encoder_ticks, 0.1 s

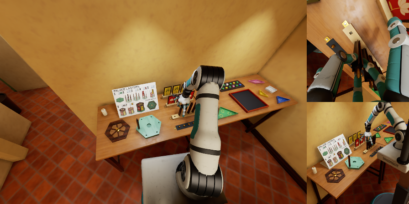R joints 17 52 90 0 39 64, 622 -170 986, 0 0 -100, 15 -99 0, 7, tips 0 -12 145, 95 -31 142, 7 9 146, -7 9 146, -95 -31 143. Torso joints 873. Base. Camera 21 176 1816, 64 -8 -76, -13 -99 0
2240,2634,3068,2049,2487,2780,7,0,-12,145,95,-31,142,7,9,146,-7,9,146,-95,-31,143,873,0,0,2048

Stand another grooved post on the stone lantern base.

2240,2601,3079,2049,2510,2780,0,0,10,130,89,-29,145,-6,-8,132,5,-8,132,-91,-29,144,874,0,0,2048
